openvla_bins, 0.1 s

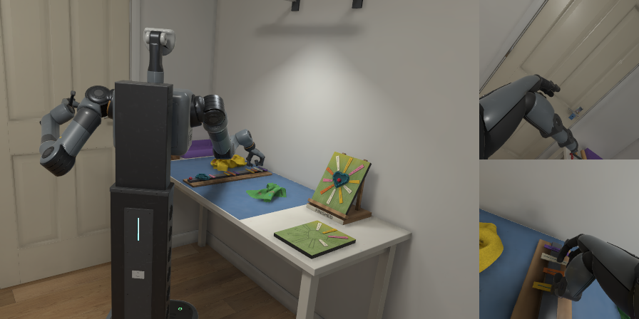R 86 42 2264, -15 90 40, 92 -1 38, 12, tips 17 27 108, 26 66 109, 6 44 75, -13 40 66. L -748 -258 1855, 41 -9 91, 88 28 -37, 96, tips 17 13 122, 29 -106 123, 6 -107 125, -18 -107 121. Camera 683, 8 -96 -27

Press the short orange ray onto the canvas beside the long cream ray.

127 132 129 128 128 128 32 128 128 128 128 128 128 128 128 128 128 128 128 128 128 128 128 128 128 255 128 128 128 128 128 128 128 128 128 128 128 128
